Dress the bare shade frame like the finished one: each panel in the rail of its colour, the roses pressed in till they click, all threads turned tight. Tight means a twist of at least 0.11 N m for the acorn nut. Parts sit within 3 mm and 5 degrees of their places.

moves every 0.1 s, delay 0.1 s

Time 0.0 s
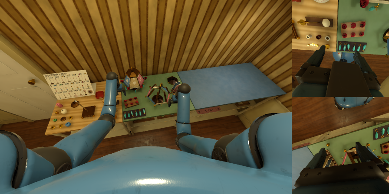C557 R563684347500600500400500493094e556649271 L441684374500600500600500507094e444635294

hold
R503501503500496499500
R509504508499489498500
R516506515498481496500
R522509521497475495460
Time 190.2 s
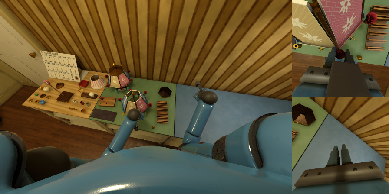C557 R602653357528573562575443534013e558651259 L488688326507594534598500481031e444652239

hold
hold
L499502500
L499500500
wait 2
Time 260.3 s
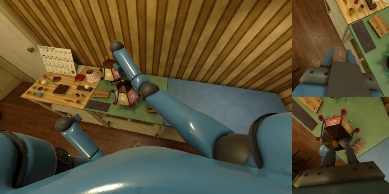C557 R462635386498600506568497573034e506595319 L374672311460584538573503569041e452651238

R551506514510505503500
R552508508510506502500
R551509503510507502500
R550510498509509502500
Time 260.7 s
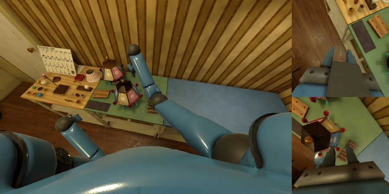C557 R484637391495597522574489566034e518613315 L374672310460584538573504569041e452651238

R551511495508510502500
R551511493507511502500
R551512492506511502500
R550511490506511502500
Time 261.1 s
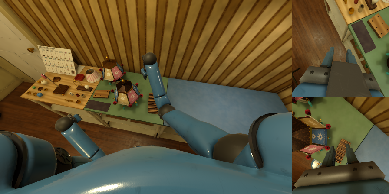C557 R504641389495594533583485554034e532628307 L374672311460584538573504569041e452651238

R550510488506511501500
R550508488506511501500
R550507487506511501500
R550506486506510501500
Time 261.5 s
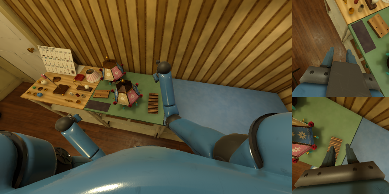C557 R529646384499590543592483536034e543638296 L374672311460584538573504569041e452651238

R550505486505510501500
R550504485505510501500
R550504484506510500500
R550504483506510500500
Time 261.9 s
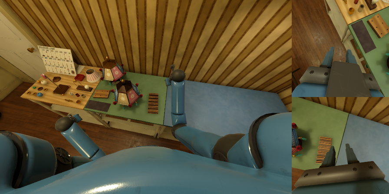C557 R551648377505586551596483520034e551645285 L374672311460584538573504569041e452651238

R550504482506511500500
R550504482506511501500
R550504482506512501500
R549504481506513501500
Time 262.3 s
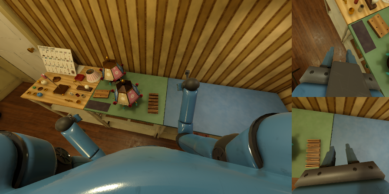C557 R573650370512581557599483503034e557649273 L374672311460584538573504569041e452651238

R549504480507513501500
R547504480507513500500
R543503482506513500500
R533502486504510501500
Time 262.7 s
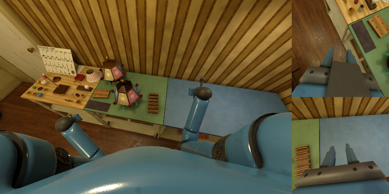C557 R594652361523575561597485482034e558651262 L374672311460584538573504569041e452651238

R522502490503507501500
R511501495502504500500
hold
hold
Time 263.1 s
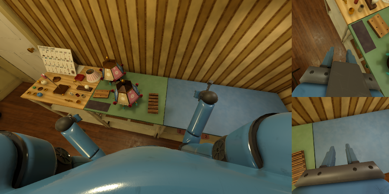C557 R602653357528573562595488472034e558651258 L374672311460584538573504569041e452651238

hold
hold
hold
hold
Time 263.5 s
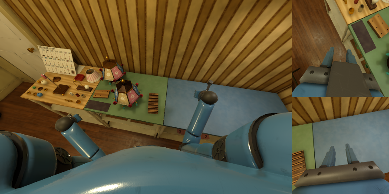C557 R602653357528573562595487472034e558651258 L374672311460584538573504569041e452651238

hold
hold
hold
hold
